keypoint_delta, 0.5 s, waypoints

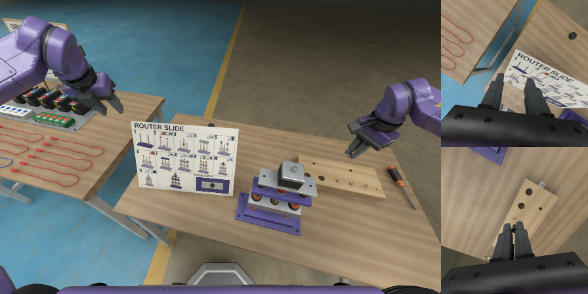R 440 440 345, 0 100 0, -40 0 92, 10. L -332 318 418, -6 94 34, 98 0 17, 38. Base. Head 0 50. Camera 702, 0 77 64, 100 0 0

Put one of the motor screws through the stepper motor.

R310417448500501510497501486 L500500500 B500500500
